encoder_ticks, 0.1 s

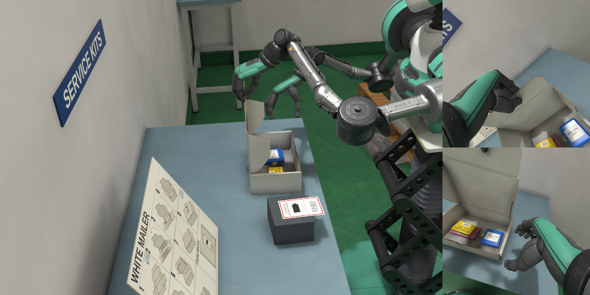R joints 6 31 -6 129 36 -79 40, 440 -161 974, 2 42 -91, 100 -7 -1, 70, tips 15 4 124, 21 89 126, 4 89 125, -12 90 122, -27 91 109. L joints 81 16 -66 90 39 -86 56, 573 -36 1123, 14 -1 -99, -98 13 -14, 0, tips 15 -40 124, 21 -52 125, 2 -50 125, -14 -48 122, -29 -49 109. Torso joints 319. Base. Camera 595 1316 1830, 4 -83 -55, -100 0 -7
2112,2397,1980,3516,2455,1147,2500,70,15,4,124,21,89,126,4,89,125,-12,90,122,-27,91,109,2974,2226,1296,3067,2493,1065,2683,0,15,-40,124,21,-52,125,2,-50,125,-14,-48,122,-29,-49,109,319,0,0,2048

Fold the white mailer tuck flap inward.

2160,2374,1938,3447,2432,1172,2491,70,15,4,124,21,89,126,4,90,125,-12,89,122,-27,92,108,2973,2224,1293,3065,2491,1064,2686,0,19,-80,100,19,-29,113,6,-37,117,-11,-39,118,-28,-48,109,319,0,0,2048
